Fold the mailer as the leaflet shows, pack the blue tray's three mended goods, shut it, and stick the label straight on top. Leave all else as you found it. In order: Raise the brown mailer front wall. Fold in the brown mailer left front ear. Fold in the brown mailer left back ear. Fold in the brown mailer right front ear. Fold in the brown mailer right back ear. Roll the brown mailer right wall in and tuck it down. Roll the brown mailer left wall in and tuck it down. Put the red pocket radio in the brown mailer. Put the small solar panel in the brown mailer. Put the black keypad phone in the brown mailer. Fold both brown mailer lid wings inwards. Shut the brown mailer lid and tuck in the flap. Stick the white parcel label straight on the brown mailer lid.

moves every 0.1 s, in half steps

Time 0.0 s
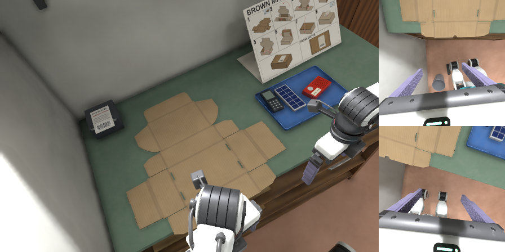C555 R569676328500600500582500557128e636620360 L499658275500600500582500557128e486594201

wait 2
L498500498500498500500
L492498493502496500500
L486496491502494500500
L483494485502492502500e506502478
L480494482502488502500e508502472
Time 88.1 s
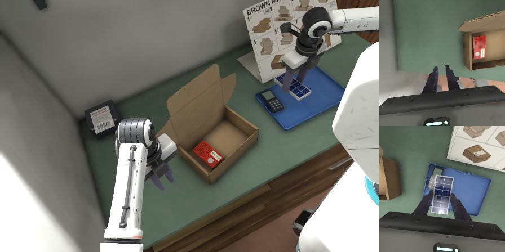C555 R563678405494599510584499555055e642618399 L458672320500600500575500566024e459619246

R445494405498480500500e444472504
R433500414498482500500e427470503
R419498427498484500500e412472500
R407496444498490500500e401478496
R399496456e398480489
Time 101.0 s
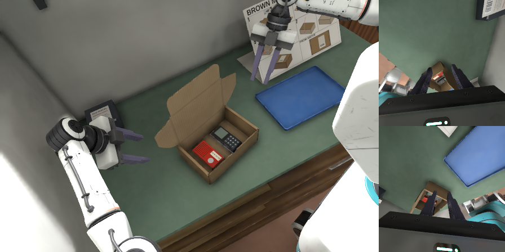C555 R534665405471589464588509453034e622619402 L440664346533587536468475591064e460623262

R463506530484534501500 L482502530505466485500
R461504527484534501500 L482500532505466485500
R458506525484532501500 L480502533505466485500e501504504
R462506522486530501500 L484502530503468485500
R476504513492518502500 L490500519502480491500
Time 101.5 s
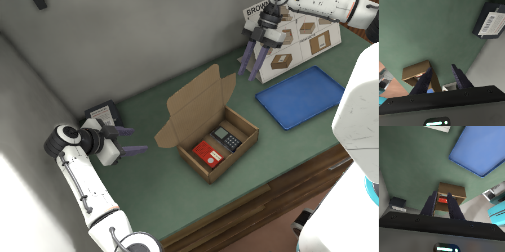C555 R524667413459583461569500428034e616621402 L435665354532581549437479575064e460625264

R491502506496506501500
L498500500
L498500500500500500500
L500500500
hold
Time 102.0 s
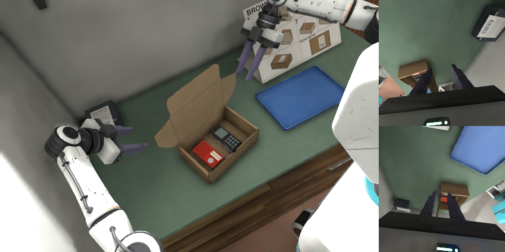C555 R522667414458582461567499426034e615621402 L435665355532580551435480573064e460625264

hold
hold
R468500474 L512500518
R438500448 L523500534
R428500438e457488491 L530502535
R430500439e457488489 L532500528
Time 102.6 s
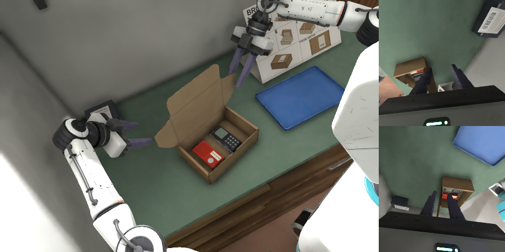C555 R512667405458582461567499426034e608620401 L439665361532580551435480573064e461625267

R435498442e456490487 L524498515
R444500448
R467500470
R490500490
hold
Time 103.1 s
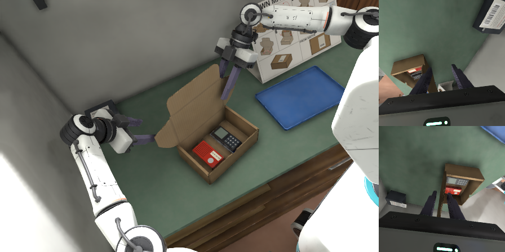C555 R500667394458582461567499426034e600619398 L442665363531580551435480573064e461625267

R500500500500500502466
hold
hold
hold
hold
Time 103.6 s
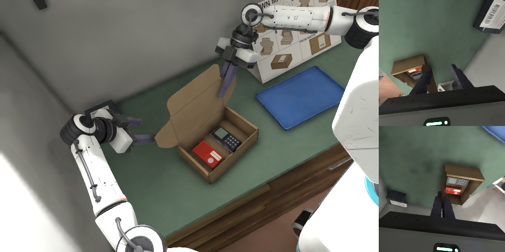C555 R500667394458582461567500426004e600619399 L442665363531580551435480573064e461625267

hold
L504500497
L515500483
L528500468
L537502462495498495500
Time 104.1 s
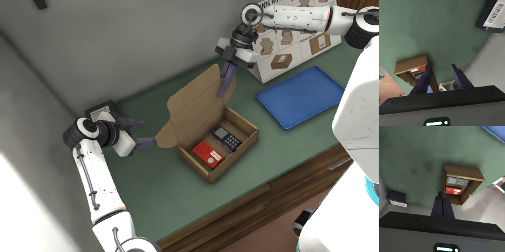C555 R500667394458582461567500426002e600619399 L445665359531580551435479573064e459625260

L544504464490500490500
L553506472485502487500e499490488
L562506483485502485500
L569506498487500484500
L570504512487500486486
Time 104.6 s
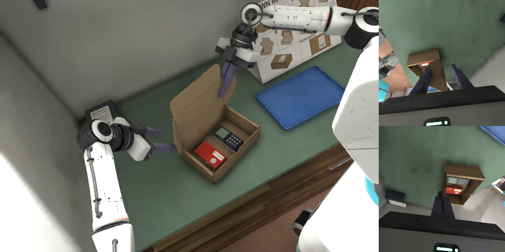C555 R501667394458582460569500427003e600619399 L457667353539582542433494574064e459624256

R498500500500504500500 L556502523
L541500528497500496469
L525500530
L514500530500500500460
L506500527502500500475
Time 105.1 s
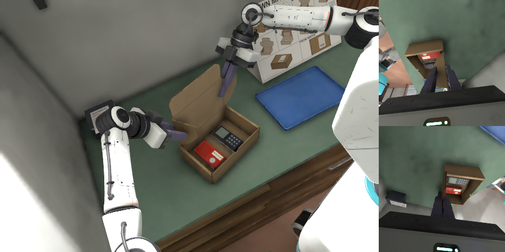C555 R501667394458582461568499426003e601619399 L469667359542582538432500574030e460623262

L507500525502502500490
L503500522502502500493
L496500519
hold
hold
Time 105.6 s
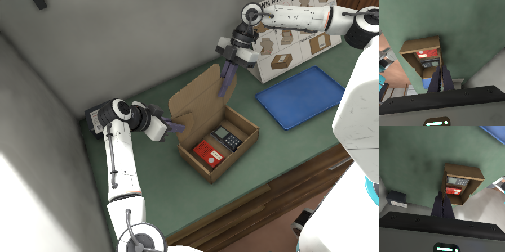C555 R500667395458582461567500426002e601619399 L469667364543582538433500574008e462624268

hold
R498500498500500500540 L500500502500500500495
R498500498500500500540
R498500498500500500540
R497500496500500500540
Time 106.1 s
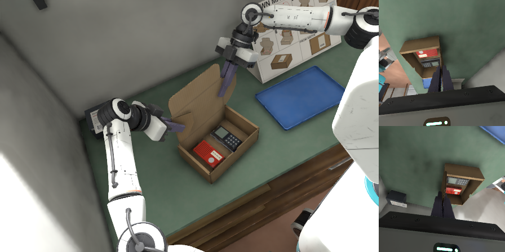C555 R500667395458582461567500426002e600619399 L469667364543582538433500574006e462624268

R499500496500500500540
R502500500500500500540
hold
hold
hold
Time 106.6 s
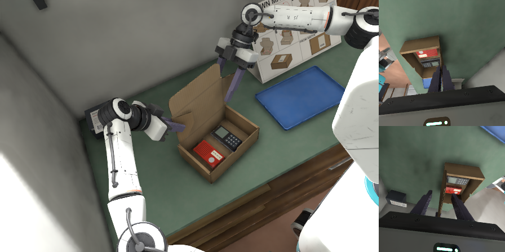C555 R500667394458582461567500426063e600619399 L469667365543582538433500575006e462624268

hold
R516500519
R548500551
R570500573503500504500 L498500500
R578500580509500506500
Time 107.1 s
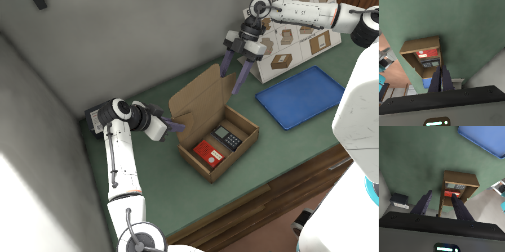C555 R509667404457582462567501426063e607620401 L469667365543582538433500575006e462624268

R552502583514500509500
R509500590515500513500
R463498565515500513500e468498494
R427490511513500512500e453488489
R437486472510500508500e476490493
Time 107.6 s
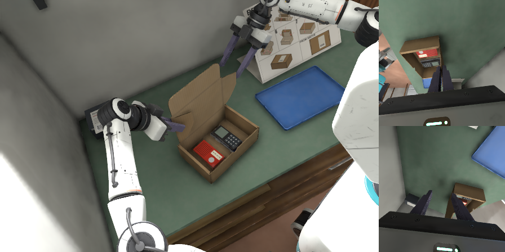C555 R508666421448580472566518427063e607621401 L469667365543582538433500575006e462624268

R487492460
R526498460500502498500
R534502456492502493500
R526506448485500489500
R517506437483498487500 L498500500500496500500
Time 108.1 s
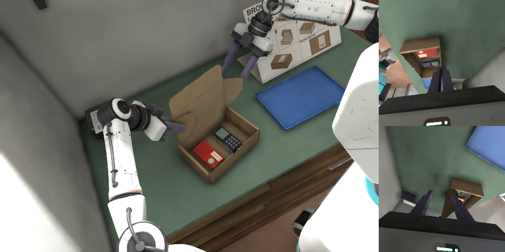C555 R511666409450581470566514426062e614620401 L469667364543582537435500576007e462624268

R504506432485498487500
R492504430485498487500
R479502439490498490486
R470502455495500495500
R467500470498500498469
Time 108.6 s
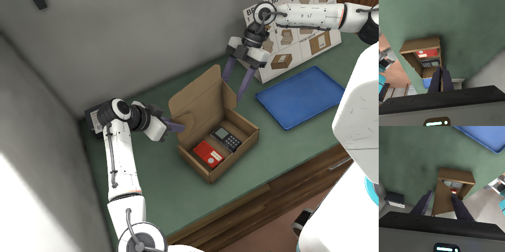C555 R508667393458582462567500426063e609619400 L469667364543582538433500575006e462624268

R468500482
R470500492498500502465e474494493 L500500502
R474502493
R478502494500498500491
R480502502
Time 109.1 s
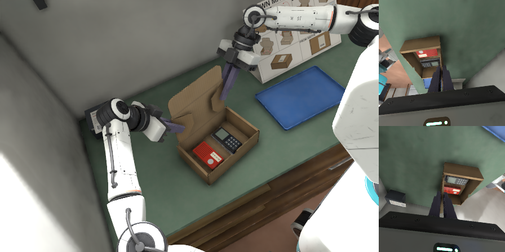C555 R501667392458582462567500425008e602617399 L469667364543582537434501575007e462624268

R486502503
R494502501498500500492
hold
hold
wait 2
L502500500500498500523
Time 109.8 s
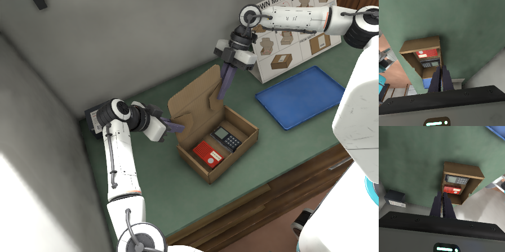C555 R499667392459582461567499426006e600618398 L468667364543582538434500575006e462624268

L501500494500498500540
L499500484
L492500473500498498540e492498473
L481500467500498498537e493494469
L474500465
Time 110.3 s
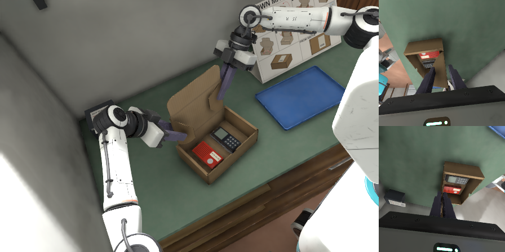C555 R499667392458582461567499426006e600618398 L466667359543582538433500574046e460623262

L465492460
L459482460500502500460
L463452479504500501460
L476424501509500502460
L482412512509502502460
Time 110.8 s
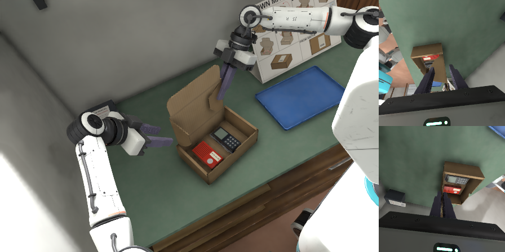C555 R499667392458582461567499426006e600618398 L457657352542581541433497574049e460621258

L485412517509502502500
L499420535511500504500
L513432552511500504500e526464544
L528448568511500502468
L542464573511500502500
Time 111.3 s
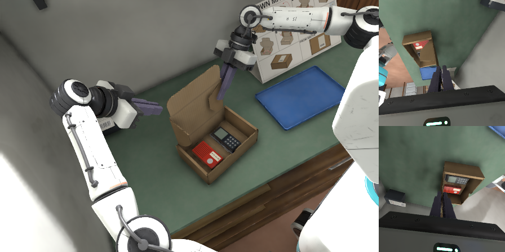C555 R499667392458582461567499426006e600618398 L458637361541578547434490574007e466612270

L554478571511500502500
L563484565511500504500
L568492561511500504500
L572494559511500502500e508494509
L572496559510500500500e513490512
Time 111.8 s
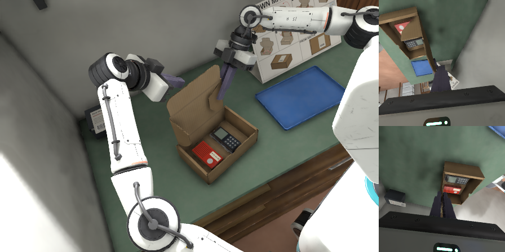C555 R499667392458582461567499426006e600618398 L475633380539574554435481573000e470610277

L570494551511500502500e509496514
L553494520e499498494
L536496484
L531502463499500496500
L536512458494500493500
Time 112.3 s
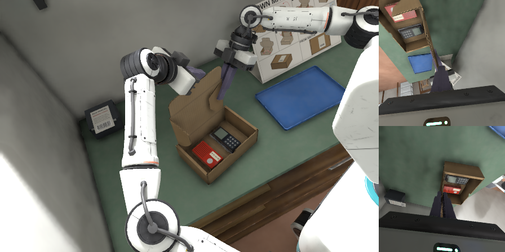C555 R499667392458582461568500426006e600618398 L491632384539571559434477572000e469609273

L536522458490502490500
L535534462485502489500
L528542470485502487500
L522546477485502487500
L517548482483502487500e496514503
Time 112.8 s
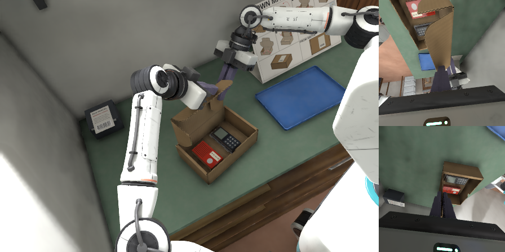C555 R500667391459582461568500427006e600618398 L498640375546572552433490573000e465613268

L515546485483502487500e497514507
L510534490e496512503
L505524495495502497500e498506498
L502518498e498506502
hold
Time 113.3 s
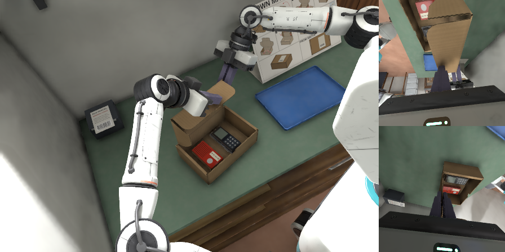C555 R499667391459582461568500427006e600618398 L500647373551573547433499574000e464615268

L500508498
hold
L500506500
hold
R497500505500504500523
R503500504500506500500
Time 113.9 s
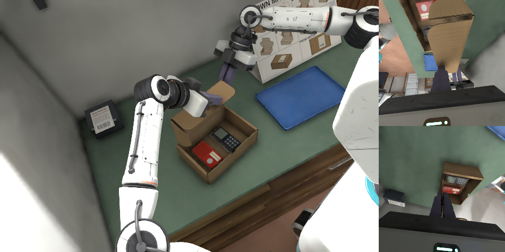C555 R499667391459582461568500427006e600618398 L500647372551573546433500574000e464615268

R511500502498508500539
R521500504
R528498508500504500527
R533498513
R537498521
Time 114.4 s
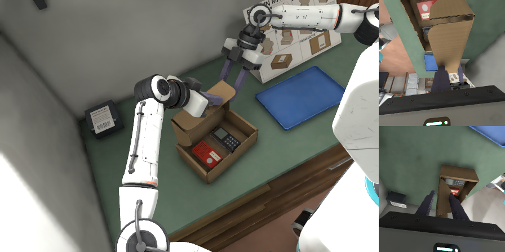C555 R506667393457582463565500424048e608618400 L501647372551573546433500574000e464615268

R543494530
R541492540500498502460
R508514560505498513460
R468544572510498527460
R442562555513498532460
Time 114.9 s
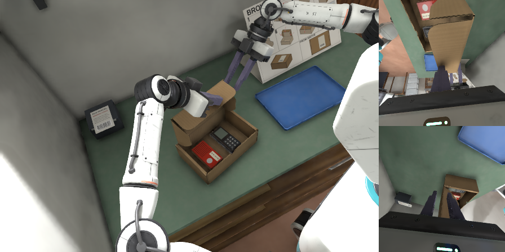C555 R511669404451580464566507425033e614623402 L501647372551573546433500574000e464615268

R432568525513498532477e491546506
R428564487512498530500
R429560456512498526500
R439552435
R450544429501500506500
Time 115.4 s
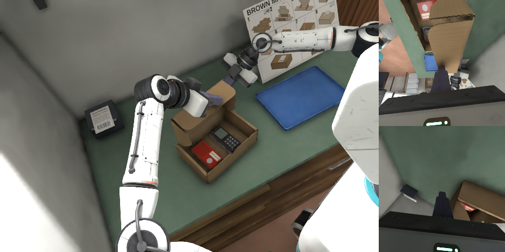C555 R492687402433568471563532429000e610634403 L501647372551573546433500574000e464616268

R469526451
R490512482
hold
R500500500
hold
hold
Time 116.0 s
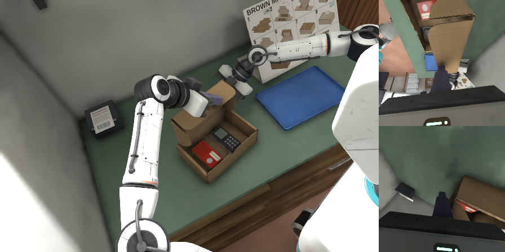C555 R488691395432567471562532428000e607635403 L501647372551573546433500574000e464616268

R507500492500502500500 L506514491503504504500
R513500485 L516524480508506509500
R513500485 L523532473510504510500
R511502485 L524538468510502510500
R508502488 L526546468510500508500
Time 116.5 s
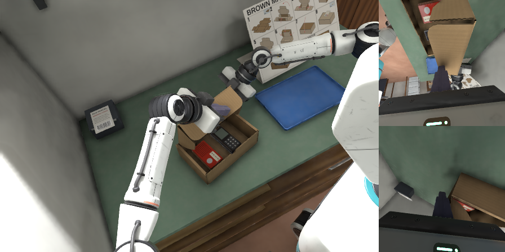C555 R490691392432567471561532428000e610634403 L506654366547572551436489576000e461618260

L524550468508500509500e489506457
L522556471508500509500
L519558476508500511500
L514562481508500511500
L509564486508500509500
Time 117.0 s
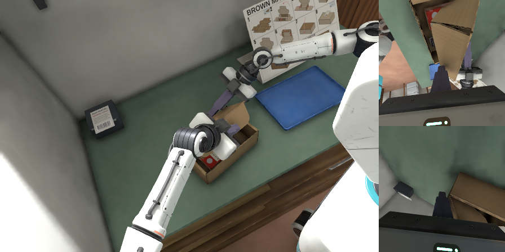C555 R491691392431567472561532428000e611634403 L512668359541571558437476574000e459621250

L506560491508500509500
L503552493506500507500
L502542498
L500536498500500502500e500502502
L498530500e500500502
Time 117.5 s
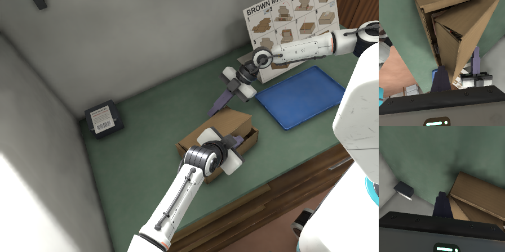C555 R491690392431567472561532428000e611633403 L514679356539570560438471573000e458624247

L500526498
L498518500
L496510503
hold
L495504503
hold
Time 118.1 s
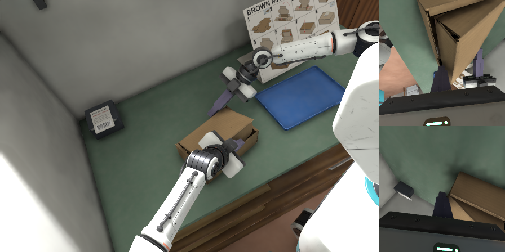C555 R491690392431567472561532428000e611634403 L515683355539570560439471573000e458625247

hold
R507470503493500497500
R515436505487500495500
R521424494484502493500
R525432472482500492500
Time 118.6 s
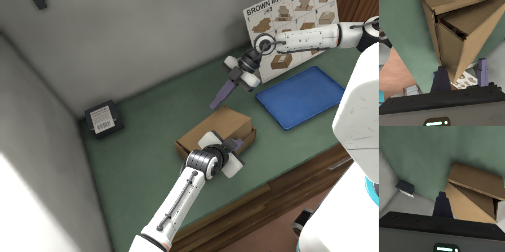C555 R494678390434567465562522425000e613630403 L514683356539570560438471573000e458625247

R529444453482500492500e520470498 L498500502
R532456440484500491500e526468497
R537472431484500491500
R538484429482500492500
R535496433482500493500
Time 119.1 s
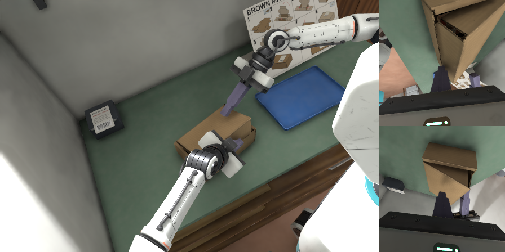C555 R503669375439566456563507422000e619624403 L514683356539570560438471573000e458625247

R531508442487500495500
R521520463
R512528481498498498500
R508530490
R508532490 L499496496
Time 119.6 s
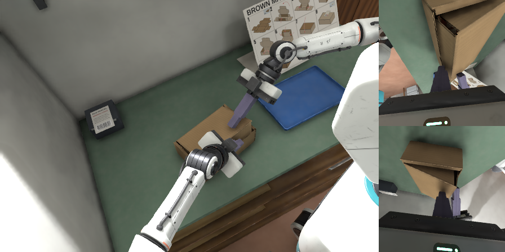C555 R508674366440564452563500422000e623626403 L514683356539570560438471573000e458625247

R507534492 L496482470
R507536492 L492470440
R503534495 L483464428
R504530497 L471464430
R502524500e498502500 L464464434
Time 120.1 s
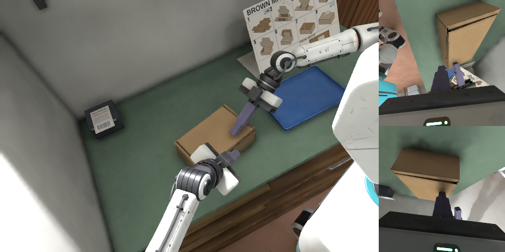C555 R509683364441564452563500422000e624630404 L509675340538570561438470573000e459626230

R500520500 L466468438
R500512500 L480480461
R500502500 L493494487
R500478502
R498450500
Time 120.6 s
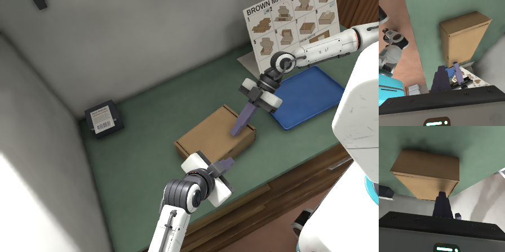C555 R510681364441564452563500422000e624629404 L505671333539570560438471573000e461628219

R498432500
R500438500
R500460500
R500484500
hold
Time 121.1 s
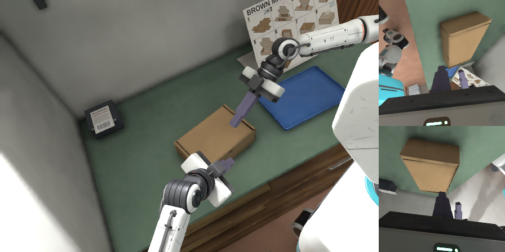C555 R509670364441565452563500422000e624624403 L505671333539570560438471573000e461628219

hold
hold
R497500507508486498500 L485458505504496509524
R495500513516474499500 L466422511508494521500
R493498516520468498500 L433440520509494525500e505472497
R493500518522468497500e452484494 L406476530511494524500e502490502
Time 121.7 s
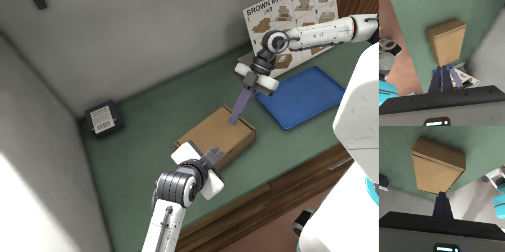C555 R508670367451571449577508437000e618624403 L494659337526571566441458568017e462624219

R491500516522468497500 L391498535511492524500e499502504
R493498516520470498500 L389504534511492522500
R493498516520470498500 L389504536511492524500
R493500518522468497500 L389506536509492525500
R493500516522468497500 L389508534509492525500
